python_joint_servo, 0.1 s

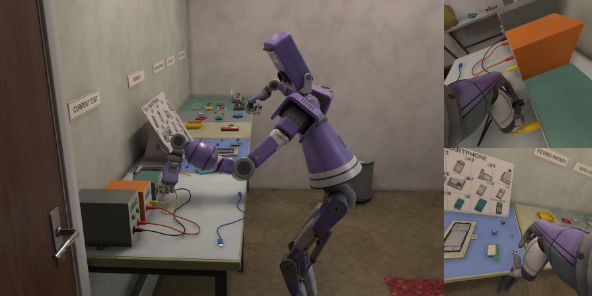R joints 133 98 -98 117 -93 62 -144, 430 -389 1102, 5 29 -95, 98 -18 0, 12, tips 17 28 107, 17 66 108, 6 43 74, -10 40 66. L joints 59 39 4 77 2 -107 93, 512 547 966, 30 -8 -95, 36 -92 19, 2, tips 17 -34 106, 18 -57 108, 7 -45 64, -10 -43 57. Torso joints 462. Base. Camera -331 1984 1667, 36 -89 -29, -93 -37 -2
right.servo_j([2.319, 1.718, -1.710, 2.040, -1.615, 1.088, -2.518])
right.gripper.move(0.012)
right.move_thumb(0.017, 0.028, 0.107)
right.move_index(0.017, 0.066, 0.108)
right.move_middle(0.006, 0.043, 0.074)
right.move_ring(-0.010, 0.040, 0.066)
left.servo_j([1.029, 0.673, 0.069, 1.345, 0.030, -1.874, 1.623])
left.gripper.move(0.002)
left.move_thumb(0.017, -0.034, 0.106)
left.move_index(0.018, -0.057, 0.108)
left.move_middle(0.007, -0.045, 0.064)
left.move_ring(-0.010, -0.043, 0.057)
torso.move(0.462)
base.move(0.000, 0.000, 0.000)

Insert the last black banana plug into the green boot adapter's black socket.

right.gripper.move(0.011)
right.move_thumb(0.017, 0.028, 0.106)
right.move_index(0.017, 0.066, 0.107)
right.move_middle(0.007, 0.043, 0.074)
right.move_ring(-0.010, 0.041, 0.066)
left.servo_j([1.007, 0.676, 0.081, 1.374, 0.036, -1.885, 1.622])
left.gripper.move(0.000)
left.move_thumb(0.019, -0.040, 0.103)
left.move_index(0.020, -0.048, 0.103)
